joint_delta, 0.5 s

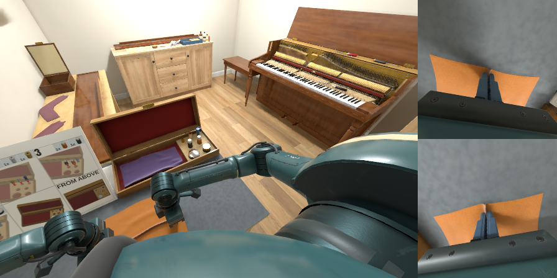R joints 46 23 -82 104 49 -90 -10, 338 -39 13, 0 0 -100, -100 2 0, 2. L joints 69 45 -109 114 -119 66 -15, 343 174 14, 1 0 -100, 100 -3 1, 2. Torso joints 482. Base. Camera 100 -41 594, 63 -36 -69, -50 -87 0

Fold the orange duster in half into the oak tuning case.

R569512551585585406535501 L583533554583596588501501 B500500500
